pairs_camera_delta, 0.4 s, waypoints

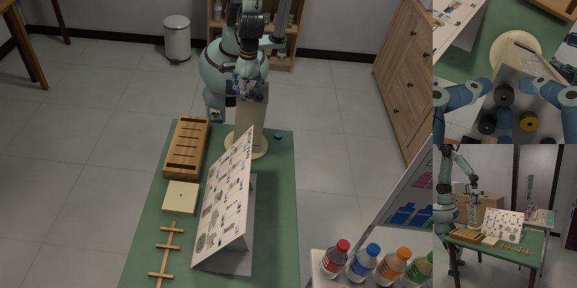R 101 -183 1195, -2 71 70, 22 -68 70, 35, tips 0 -25 146, 22 13 146, -22 13 146. Base. Camera 1041, 3 -70 -72

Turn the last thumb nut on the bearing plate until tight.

position x=+0 y=+0 z=+0 rotation rx=-0.1 ry=-0.1 rz=-0.2 grip=-10 thumb thumb_x=+0 thumb_y=+8 thumb_z=+0 index index_x=-7 index_y=-4 index_z=+0 middle middle_x=+4 middle_y=-2 middle_z=+0 | base forward=+0 left=+0 turn_left=+0.0
